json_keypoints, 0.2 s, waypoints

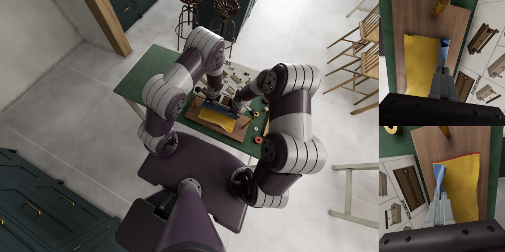R 448 -43 148, 17 0 -99, -99 -1 -17, 2. L 448 99 148, 18 0 -98, 98 1 18, 2. Base. Camera -7 26 855, 32 16 -93, 45 -89 0
{"right": {"points": [427.4, -43.4, 266.6, 458.9, -43.3, 150.2, 437.3, -43.4, 146.5]}, "left": {"points": [426.4, 99.2, 266.5, 458.5, 99.0, 150.4, 437.1, 98.9, 146.5]}, "base": [0.0, 0.0, 0.000]}

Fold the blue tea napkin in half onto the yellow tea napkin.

{"right": {"points": [413.9, -42.9, 256.8, 444.2, -42.7, 140.3, 424.5, -42.9, 136.9]}, "left": {"points": [412.4, 98.4, 255.8, 443.5, 98.3, 139.5, 423.9, 98.1, 135.9]}, "base": [0.0, -0.1, 0.000]}
